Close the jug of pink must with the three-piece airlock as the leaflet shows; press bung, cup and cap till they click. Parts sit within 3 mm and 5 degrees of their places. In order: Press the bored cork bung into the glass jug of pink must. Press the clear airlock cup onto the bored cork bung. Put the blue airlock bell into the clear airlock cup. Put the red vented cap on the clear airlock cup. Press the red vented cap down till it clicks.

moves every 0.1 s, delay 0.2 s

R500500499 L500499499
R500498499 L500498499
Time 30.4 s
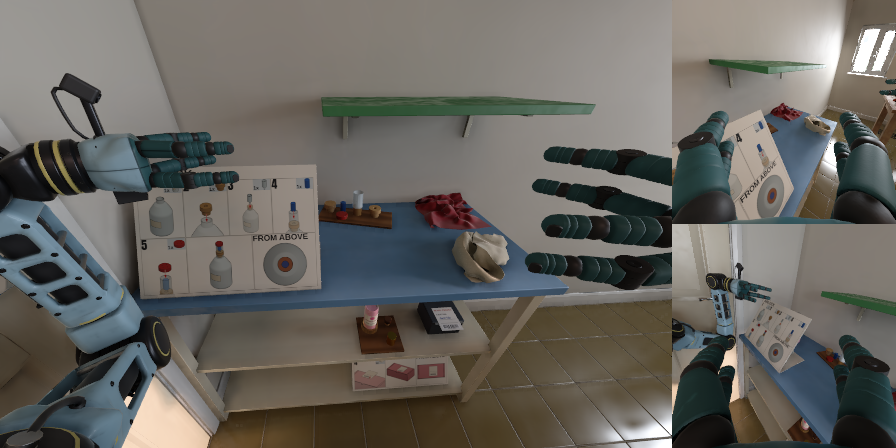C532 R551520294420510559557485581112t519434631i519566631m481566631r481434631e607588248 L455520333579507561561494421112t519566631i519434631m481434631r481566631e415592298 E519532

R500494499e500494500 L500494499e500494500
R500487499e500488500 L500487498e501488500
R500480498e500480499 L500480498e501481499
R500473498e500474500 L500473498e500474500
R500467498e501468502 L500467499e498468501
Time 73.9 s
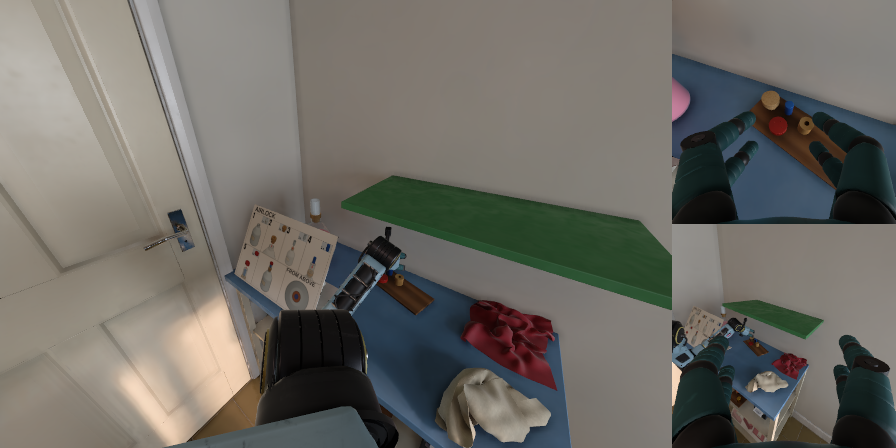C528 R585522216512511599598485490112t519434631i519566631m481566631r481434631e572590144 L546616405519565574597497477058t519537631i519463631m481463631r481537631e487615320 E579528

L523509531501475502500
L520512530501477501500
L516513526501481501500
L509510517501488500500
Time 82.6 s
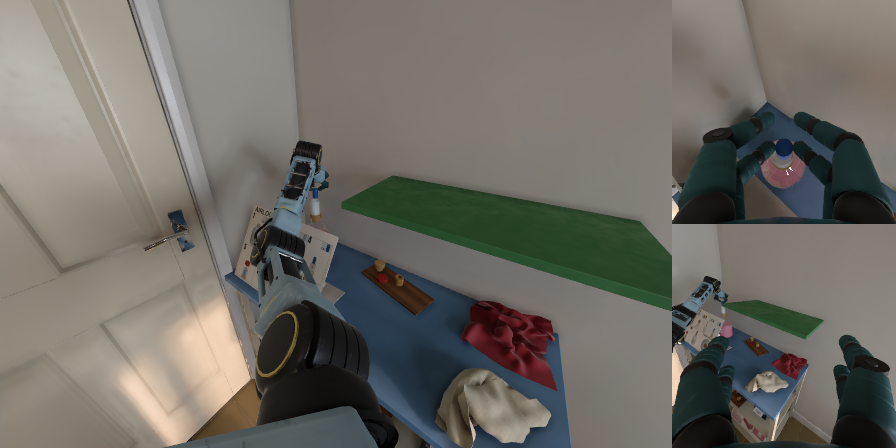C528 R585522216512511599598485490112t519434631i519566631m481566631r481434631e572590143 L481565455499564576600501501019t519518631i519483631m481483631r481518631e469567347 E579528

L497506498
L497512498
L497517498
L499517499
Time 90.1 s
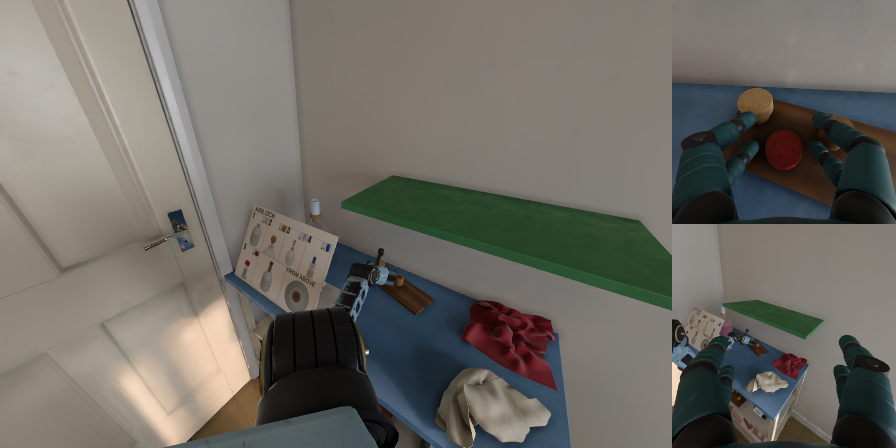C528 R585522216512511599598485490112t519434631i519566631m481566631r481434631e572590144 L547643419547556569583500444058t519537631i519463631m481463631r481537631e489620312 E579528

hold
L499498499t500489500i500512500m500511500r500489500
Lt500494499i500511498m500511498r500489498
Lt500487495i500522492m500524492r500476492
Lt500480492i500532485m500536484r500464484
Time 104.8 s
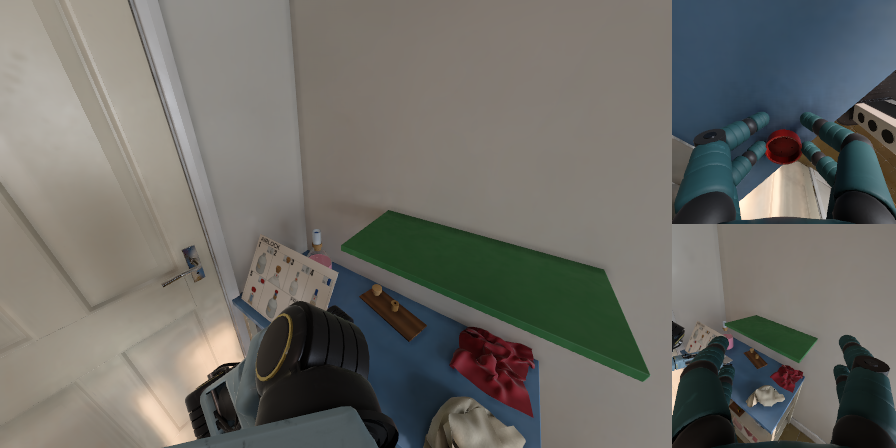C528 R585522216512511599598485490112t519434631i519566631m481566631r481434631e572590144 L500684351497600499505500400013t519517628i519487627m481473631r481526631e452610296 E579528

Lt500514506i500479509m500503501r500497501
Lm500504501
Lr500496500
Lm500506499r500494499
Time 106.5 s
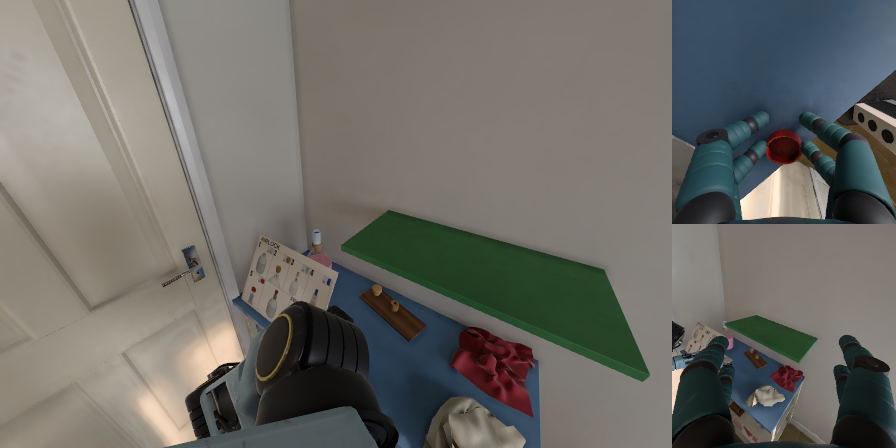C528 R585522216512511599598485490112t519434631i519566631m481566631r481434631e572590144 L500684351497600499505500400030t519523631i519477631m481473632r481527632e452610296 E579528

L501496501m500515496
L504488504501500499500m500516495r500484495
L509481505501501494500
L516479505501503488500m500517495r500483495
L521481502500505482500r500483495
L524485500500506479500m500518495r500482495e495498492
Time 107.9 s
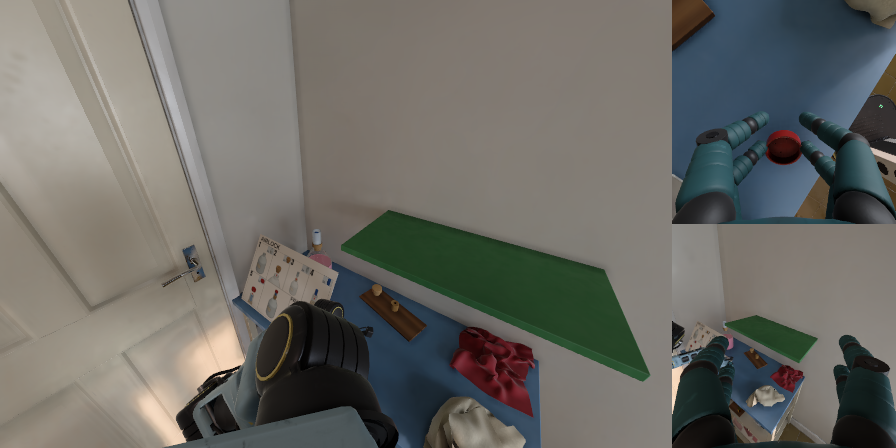C528 R585522216512511599598485490112t519434631i519566631m481566631r481434631e572590144 L521672352547588495489500401030t519523631i519477631m481473631r481526631e453612292 E579528

L537497495497506476500m500523493
L538498495496505477500
L538499496496505477500m500524492r500477492
L536500498495504476500
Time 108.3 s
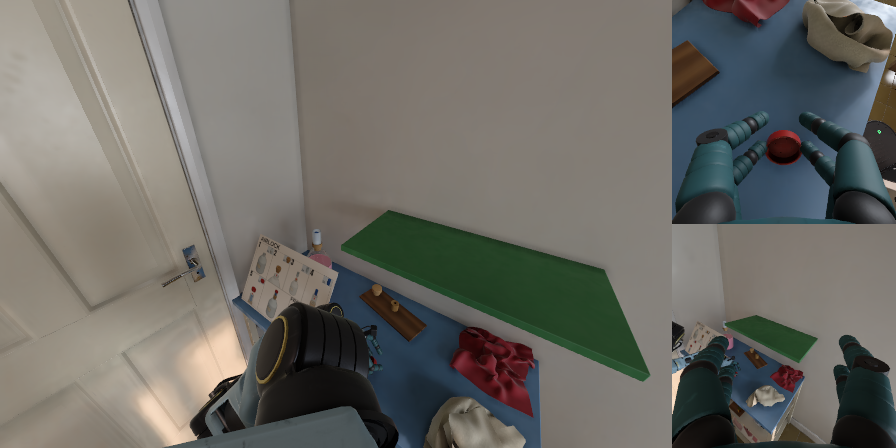C528 R585522216512511599598485490112t519434631i519566631m481566631r481434631e572590144 L533671350568572488482500402030t519523631i519477631m481474631r481526631e459616293 E579528

L533500500495503476500m500525492r500476492
L529499502495501476500
L525499504495499476500m500526491r500475491
L519499504495497477500
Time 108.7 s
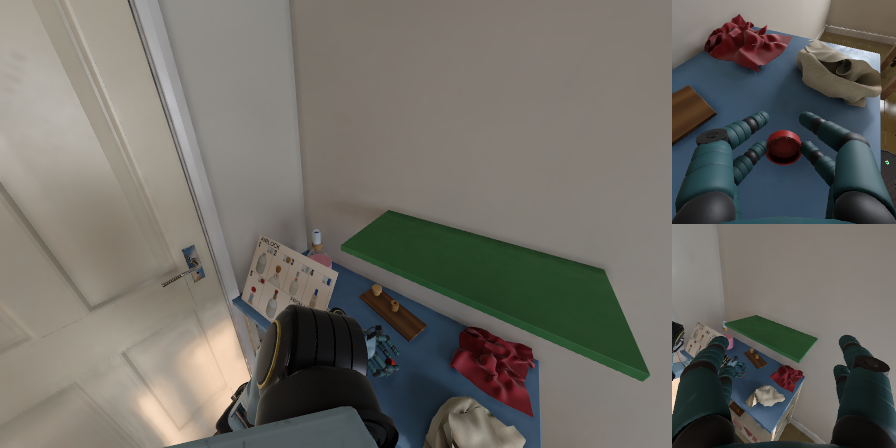C528 R585522216512511599598485490112t519434631i519566631m481566631r481434631e572590144 L545670350584551481478500403030t519523631i519477631m481474631r481526631e468620295 E579528

L511500504496495477500m500527491r500474491
L501501505496493478500
L493505505497492480500
L490511504498493485500m500528490r500473490
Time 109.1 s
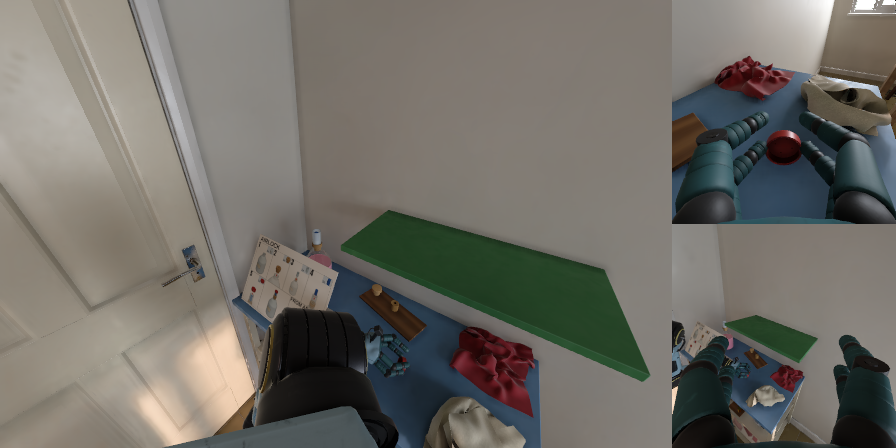C528 R585522216512511599598485490112t519434631i519566631m481566631r481434631e572590144 L552670351595526481481500402030t519523631i519477631m481474631r481526631e477623297 E579528

L491512502499495490500
Lm500529490r500472490
hold
L498501500m500529489r500471489
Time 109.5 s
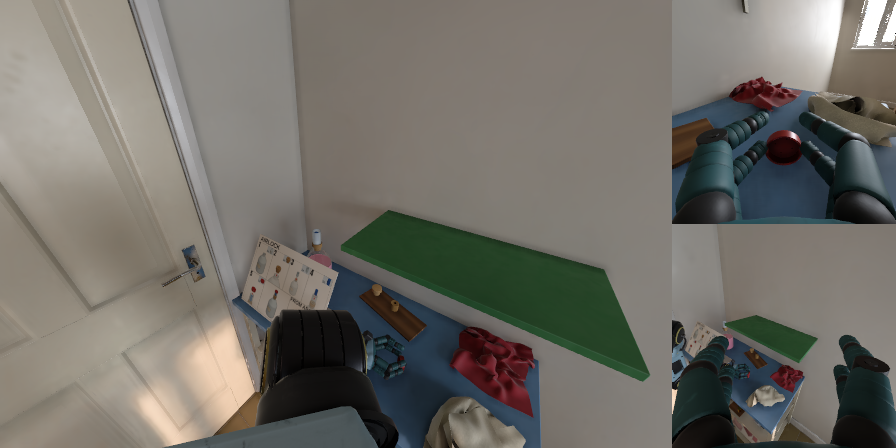C528 R585522216512511599598485490112t519434631i519566631m481566631r481434631e572590144 L549673353599509488488500401030t519523631i519477631m481474631r481526631e481623299 E579528

Lm500530489
Lr500470489
Lm500531488
hold
L500502499500501499500r500469488
L499506500499501498500m500532487
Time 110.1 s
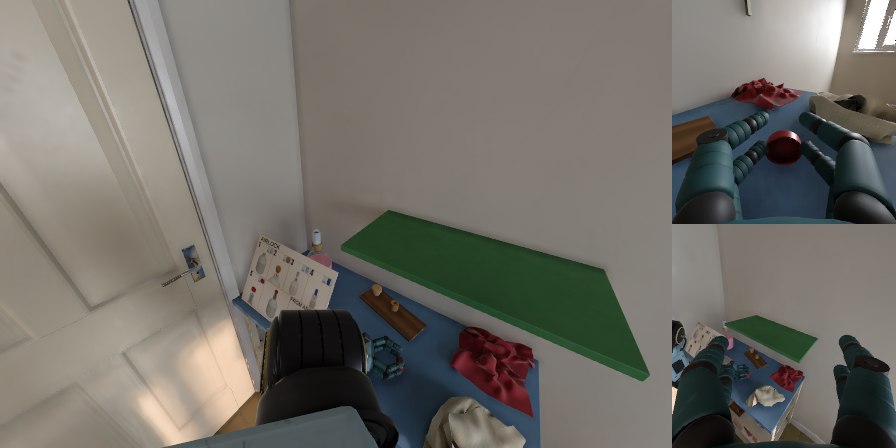C528 R585522216512511599598485490112t519434631i519566631m481566631r481434631e572590144 L549673353599509488488501401030t519523631i519477631m481474632r481526631e481623299 E579528

L499508500r500468488
L499507500
L500505500m500533487r500468487
L500503499m500533486r500467487
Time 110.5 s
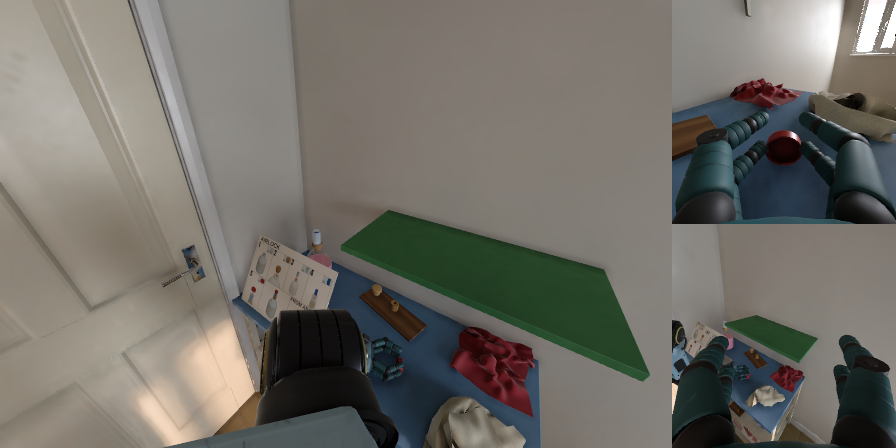C528 R585522216512511599598485490112t519434631i519566631m481566631r481434631e572590144 L549675353599507488488500401030t519523631i519477631m481474632r481526631e483623302 E579528

hold
L499501499m500534486r500467486
Lr500466486
L499500500m500534485
Lm500535485
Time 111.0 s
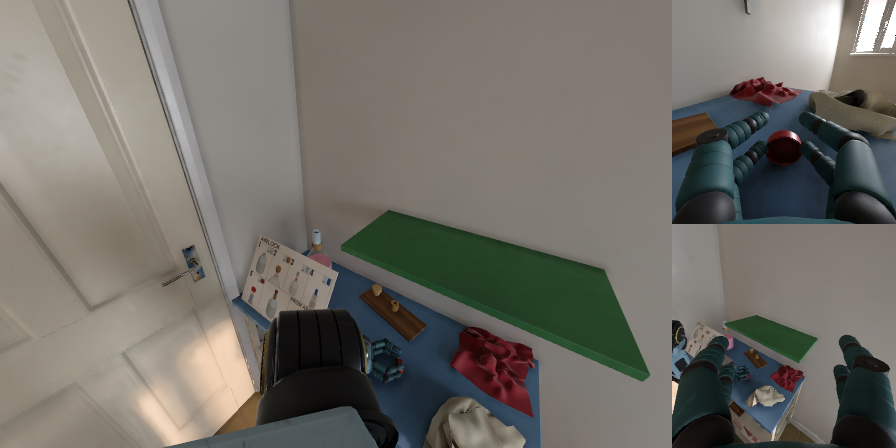C528 R585522216512511599598485490112t519434631i519566631m481566631r481434631e572590144 L549676353599507487487500401030t519523631i519477631m481474632r481526631e484623303 E579528

Lr500465485
Lm500535484
L499500500m500536484r500464485
L499501500r500464484
hold
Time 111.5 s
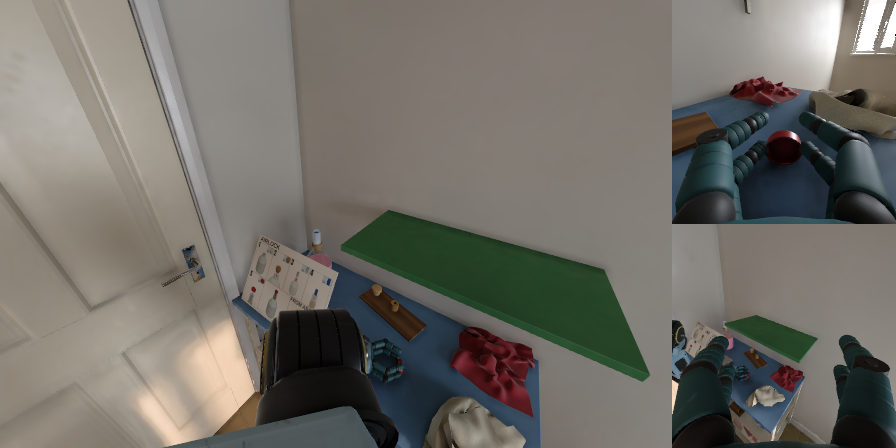C528 R585522216512511599598485490112t519434631i519566631m481566631r481434631e572590144 L549676353599507487487500401030t519523631i519477631m481474632r481526631e484623303 E579528

Lm500537483r500463484
hold
Lr500463483
Lm500538482r500462483
hold
Lr500462482
Lr500461482
Lm500539482
Lt500502500i500499500m500538482r500462482
Lt500513500i500487500m500528488r500472488
L500500499t500515500i500484500m500523490r500476490
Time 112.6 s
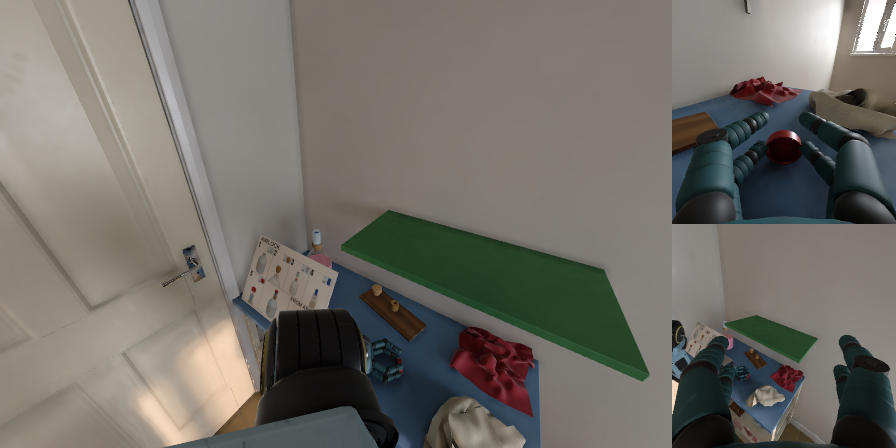C528 R585522216512510599598485490112t519434631i519566631m481566631r481434631e572590144 L549677353599507487487500401031t519524631i519476631m481474632r481526631e484623303 E579528

Lt500512500i500487500m500521491r500478491
Lm500519492r500480492
Lm500517493r500483493
Lm500515494r500485494
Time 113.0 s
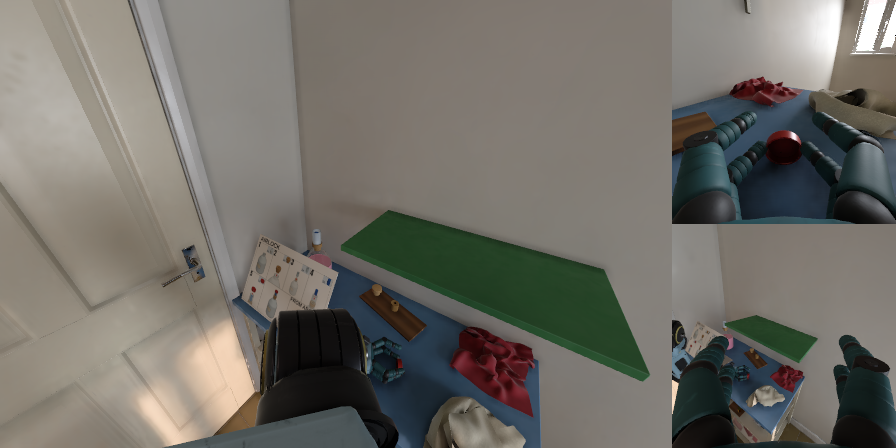C528 R585522216512511599598485490112t519434631i519566631m481566631r481434631e572590144 L549677353599507487487500401060t519538631i519462631m481474630r481526631e484623303 E579528

Lm500513495r500487495
Lm500511497r500489497
Lm500509498r500492498
Lm500506499r500494499
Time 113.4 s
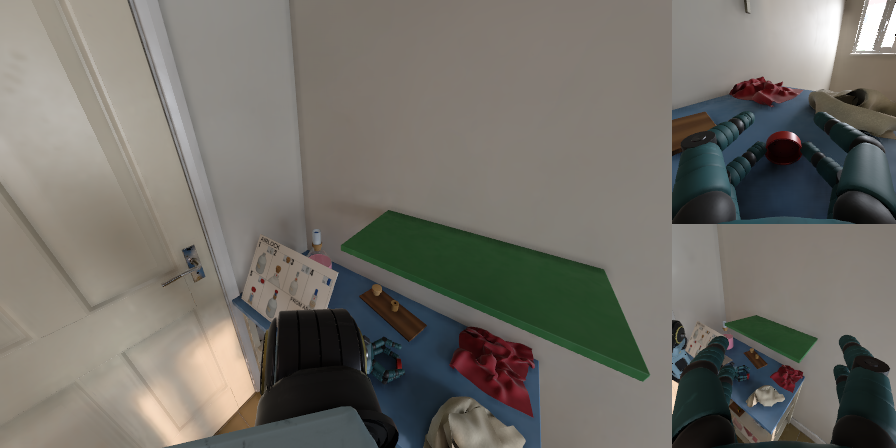C528 R585522216512510599598485490112t519434631i519566631m481566631r481434631e572590144 L549677353599507487487500401061t519539631i519461631m481473629r481527629e484623303 E579528

Lm500504499r500496499
Lm500502500r500498500
Lm500501500r500501500
Lm500498501r500503501
Lm500497501r500504501
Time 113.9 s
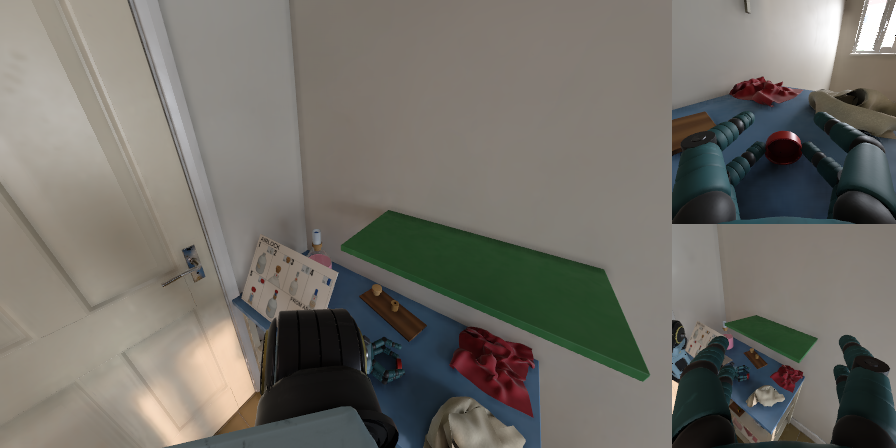C528 R585522216512511599598485490112t519434631i519566631m481566631r481434631e572590144 L549677353599507487487500401061t519539631i519461631m481472630r481528630e484623303 E579528

Lm500495501r500506501
L499499500m500492501r500508501
Lm500492501r500507501
Lm500494500r500505500
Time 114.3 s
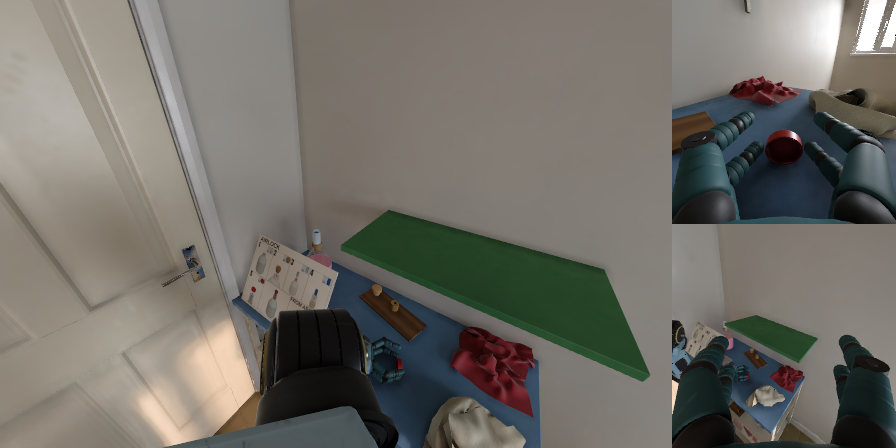C528 R585522216512511599598485490112t519434631i519566631m481566631r481434631e572590144 L549677353599507487487500401061t519539631i519461631m481467631r481534631e484623303 E579528

Lr500503500
hold
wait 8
L500494500500501502500
L500489500501501506500
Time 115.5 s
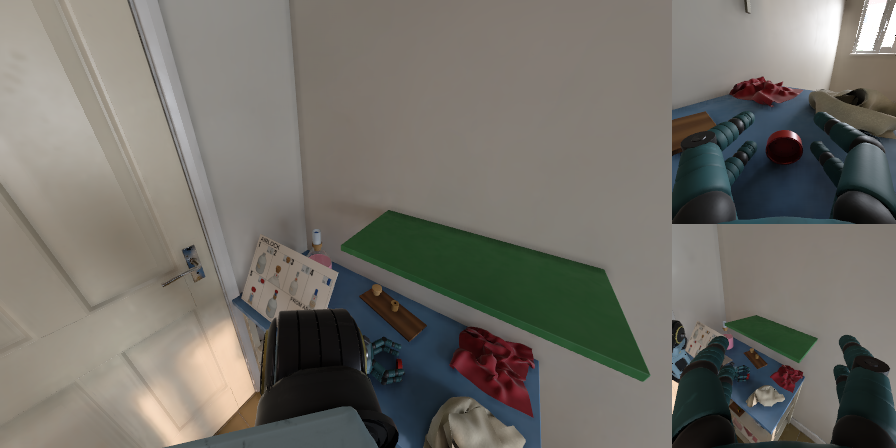C528 R585522216512511599598485490112t519434631i519566631m481566631r481434631e572590144 L549677353599507487487500401061t519539631i519461631m481461631r481539631e484623303 E579528

L501483499502501512500
L502481498503500518500
L504480498503500521500
L505482498503500523500
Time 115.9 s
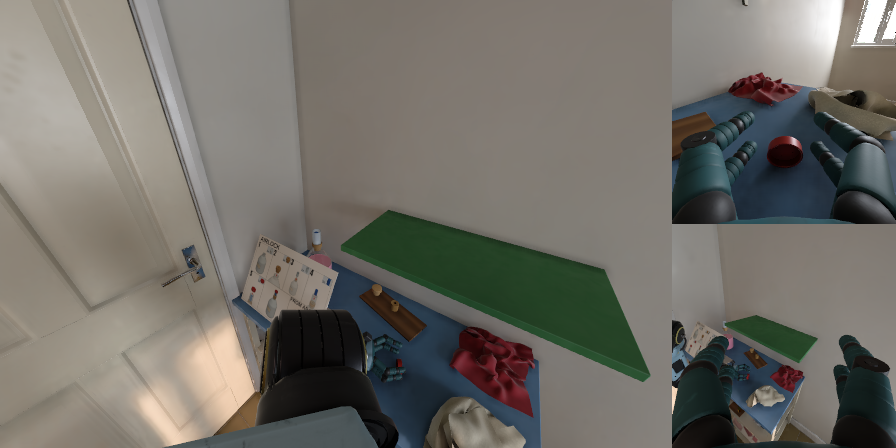C528 R585522216511511599598485490112t519434631i519566631m481566631r481434631e572590144 L549673353597519486486500401061t519539631i519461631m481461631r481539631e479623297 E579528

L505486498503500523500
L505489499504500523500
L505493499504500523500
L505495499504500523500
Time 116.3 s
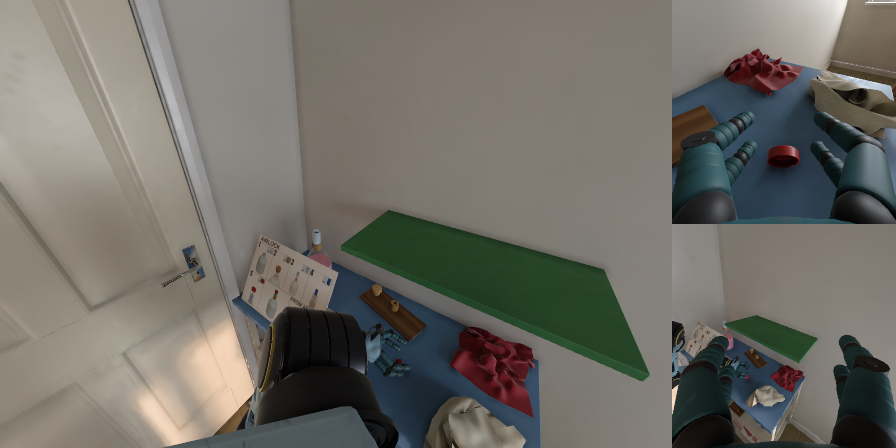C528 R585522216511510599598485490112t519434631i519566631m481566631r481434631e572590144 L551669352589544488486500401061t519539631i519461631m481461631r481539631e470621294 E579528

L505498498503500523500
L505499499503500523500
L505500499503500523500
L505500499503500524500
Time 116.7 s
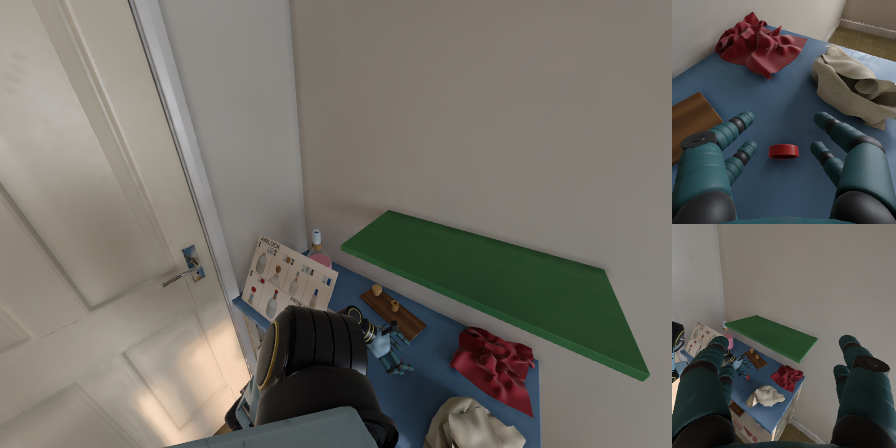C528 R585522216512510599598485490112t519434631i519566631m481566631r481434631e572590144 L553668352574566490486500401061t519539631i519461631m481461631r481539631e467619298 E579528

L504500499503500524500
L504500499504500524500
L504500499504500524500
L505501499504500524500
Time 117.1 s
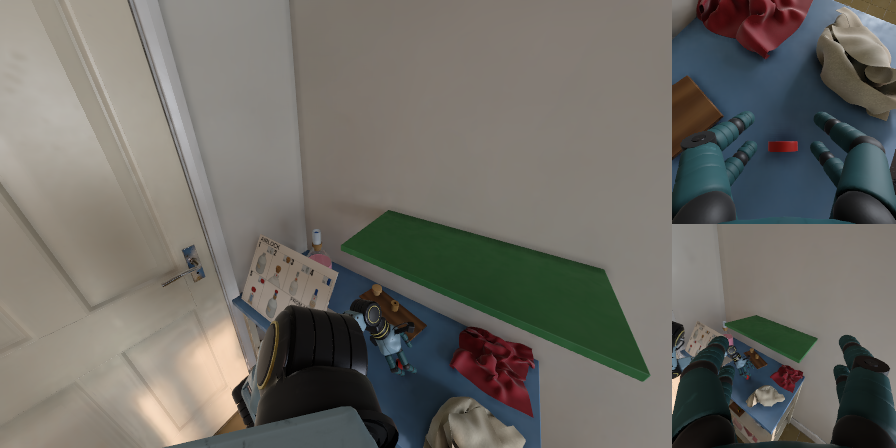C528 R585522216512511599598485490112t519434631i519566631m481566631r481434631e572590144 L554669352554584492486499401061t519539631i519461631m481461631r481539631e468617305 E579528

L504501499503500524500
L504501499503500524500
L504501499503500524500
L504502499504500524500
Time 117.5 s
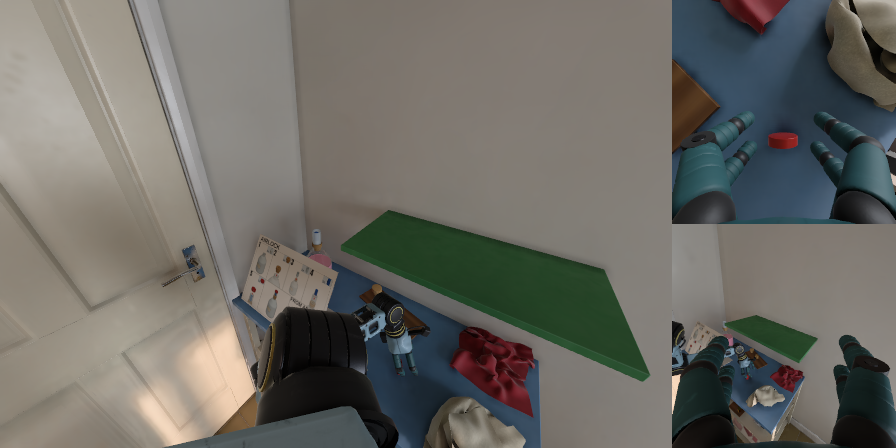C528 R585522216512511599598485490112t519434631i519566631m481566631r481434631e572590144 L555670351529596496486500401061t519539631i519461631m481461631r481539631e474617313 E579528

L503504500504500524500
L503505500504500524500
L503506499503500524500
L503506499503500524500
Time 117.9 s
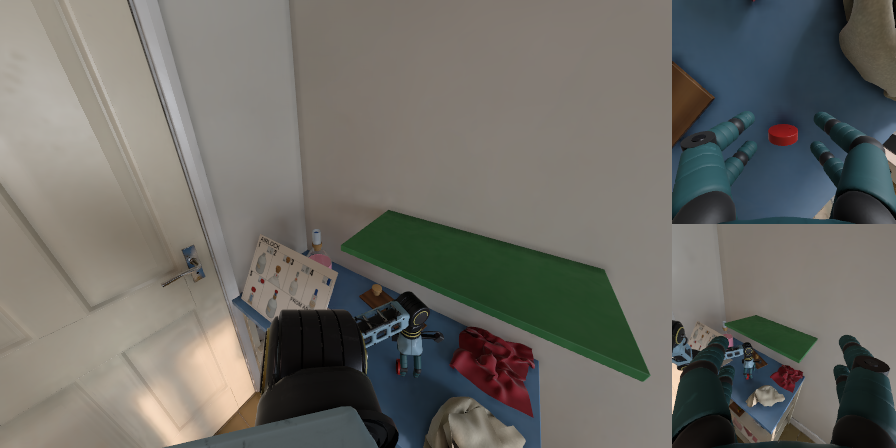C528 R585522216512511599598485490112t519434631i519566631m481566631r481434631e572590144 L556672351502600500486500401061t519539631i519461631m481461631r481539631e485615320 E579528

L502507499503500524500
L502507499504500522500
L501504499503500516500
hold
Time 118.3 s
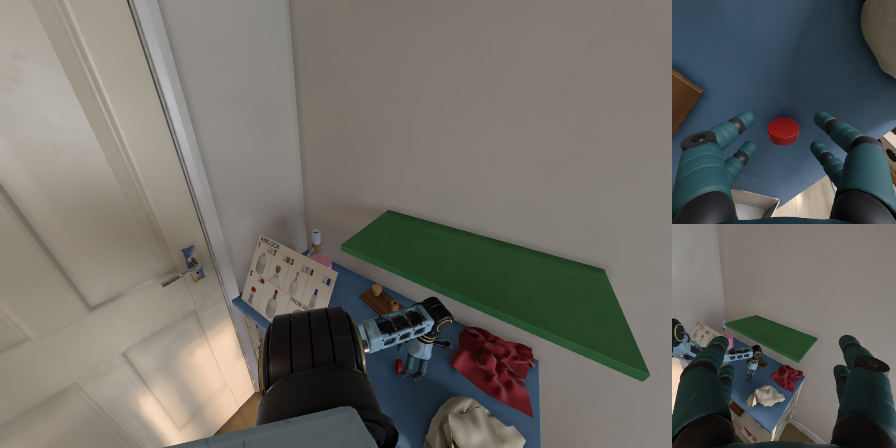C528 R585522216512511599598485490112t519434631i519566631m481566631r481434631e572590144 L556674351475597503487499401061t519539631i519461631m481461631r481539631e498614323 E579528

R498499499
hold
hold
hold
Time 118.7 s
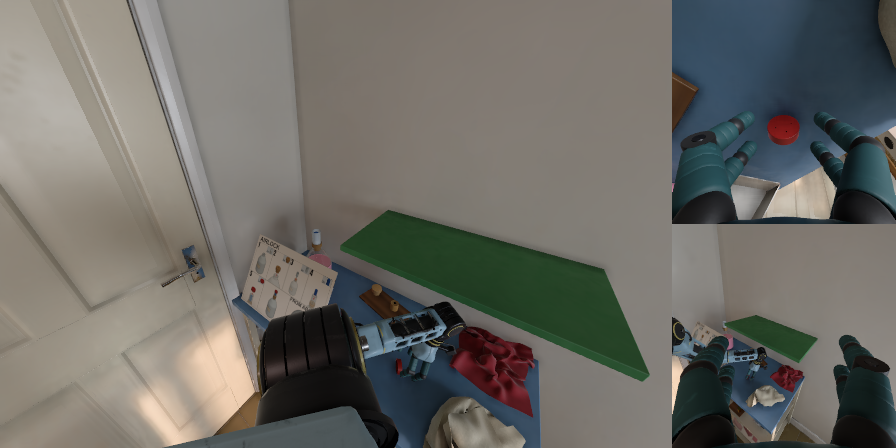C528 R584522216512511599598485490112t519434631i519566631m481566631r481434631e572590144 L556675351468595504487500401061t519539631i519461631m481461631r481539631e502613323 E579528

L500509500t500497500i500504500m500505500r500496500
L500517500500499500500t500490499i500516498m500516498r500484498
L500521500t500496499i500507499m500507499r500493499
L499519500t500501500i500498500m500498500r500502500
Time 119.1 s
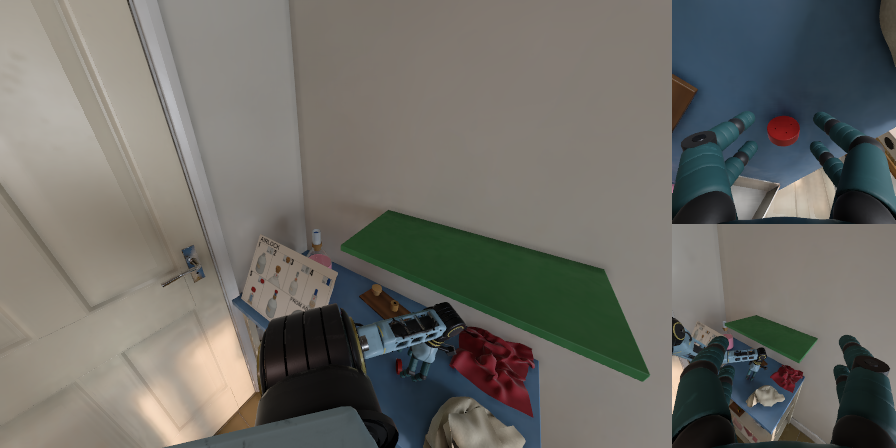C528 R584522216512511599598485490112t519434631i519566631m481566631r481434631e572590144 L556677351468595504487500401053t519535631i519466631m481466631r481534631e503614323 E579528

L499512500500500500500m500493501
hold
hold
hold
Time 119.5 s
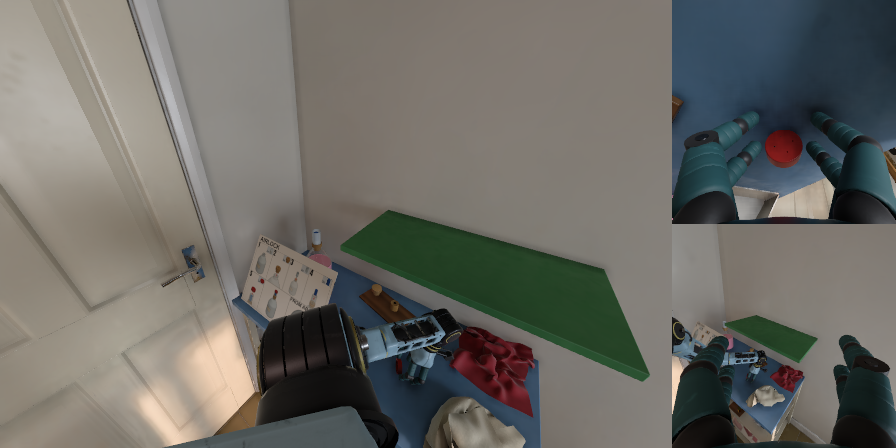C528 R584522216512511599598485490112t519434631i519566631m481566631r481434631e572590144 L556682352467594504487500401054t519536631i519465631m481465631r481535631e504614322 E579528

hold
Lt500488500i500512500m500512500r500488500
hold
Lt500497499i500505499m500505499r500495499
Lt500490497i500518495m500518495r500482495
Lt500482493i500529488m500531488r500469488
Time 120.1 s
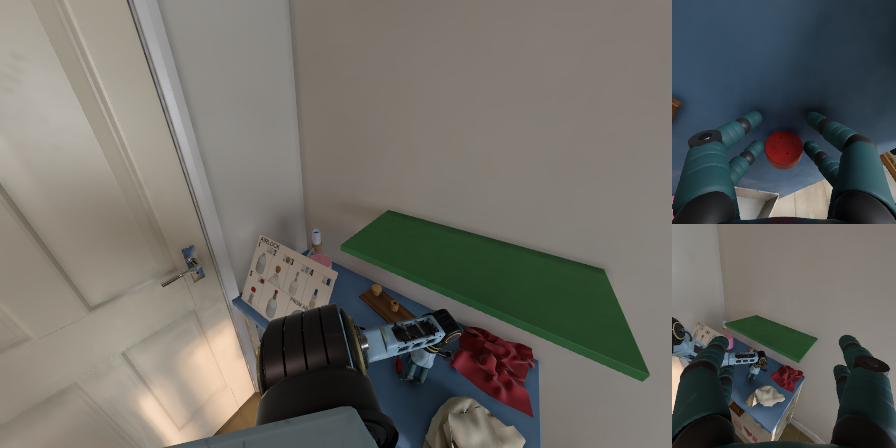C528 R584522216512511599598485490112t519434631i519566631m481566631r481434631e572590144 L556682352468595504487500401037t519526631i519473631m481472631r481528631e504614322 E579528

Lt500475490i500536482m500540481r500460481
Lt500485494i500522489m500537483r500463483
Lt500514506i500479509m500504501r500497501
Li500477510
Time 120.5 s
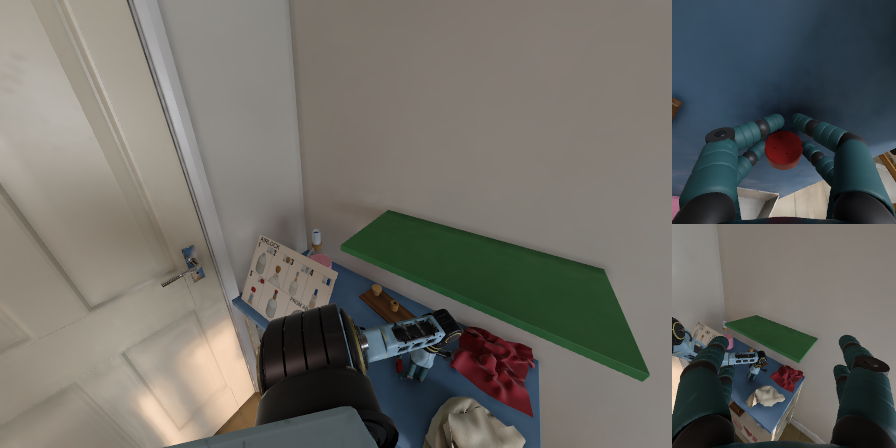C528 R584522216512511599598485490112t519434631i519566631m481566631r481434631e572590144 L556682352468595504487500401000t519509625i519499622m481473631r481526631e504614322 E579528

Lt500512505m500505501r500495501
Lm500507499
Lm500508499r500493499
Li500499500m500509498r500492498
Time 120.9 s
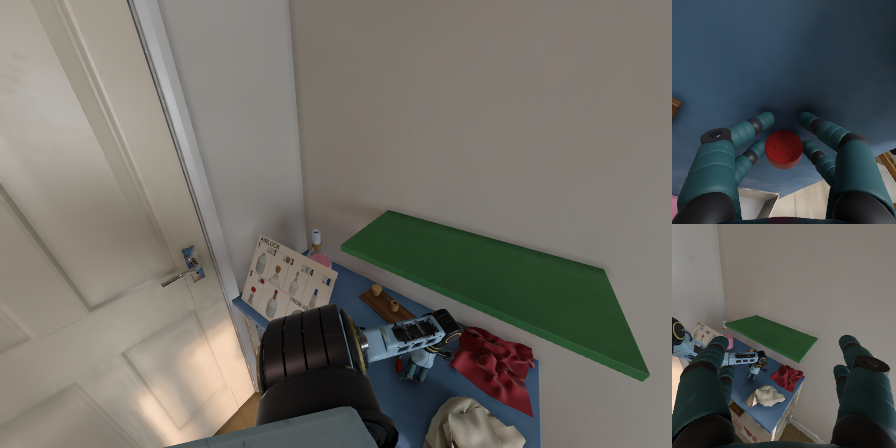C528 R584522216512510599598485490112t519434631i519566631m481566631r481434631e572590144 L556682352468595504487500401028t519523631i519479631m481472632r481528632e504614322 E579528

Lm500509498r500491498
Lm500510498r500490498
Lm500511498
Lm500512497r500489497
Lr500488497
Lm500513497
Lm500514496r500487496
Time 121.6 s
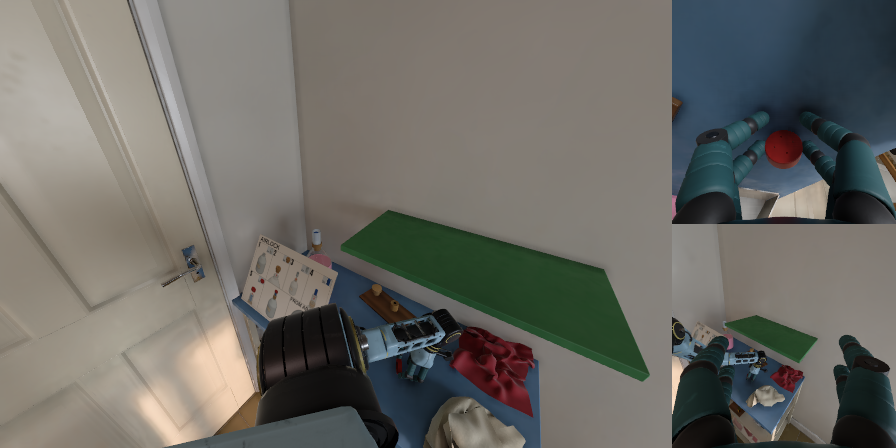C528 R584522216512511599598485490112t519434631i519566631m481566631r481434631e572590144 L556682352468594504487500401030t519523631i519477631m481473632r481527632e504614322 E579528

L499498499
L498491500500499498500m500515496r500486496
L495483500500499495500m500515495r500485496
L488478501500497489500m500516495
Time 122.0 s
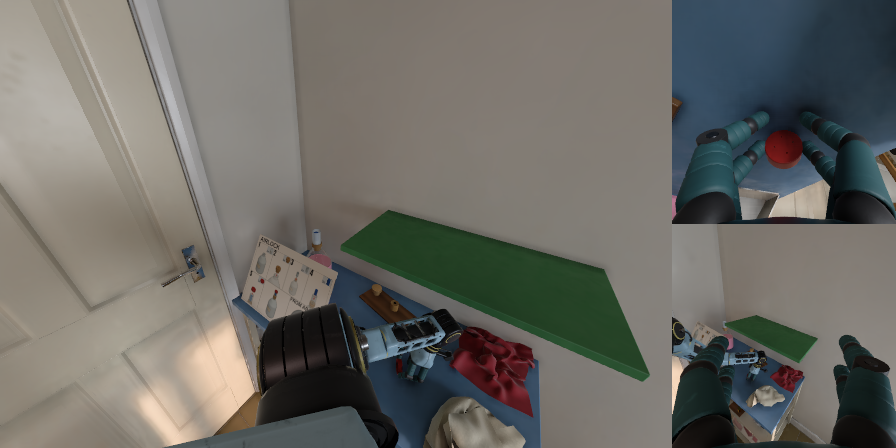C528 R584522216512511599598485490112t519434631i519566631m481566631r481434631e572590144 L556682351468595504487500401030t519523631i519477631m481473632r481527632e504614322 E579528

L481478502499495483500r500484496
L475479503499493479500m500517495r500483495
L472481504499493477500
L471481505500493476500m500518495r500482495
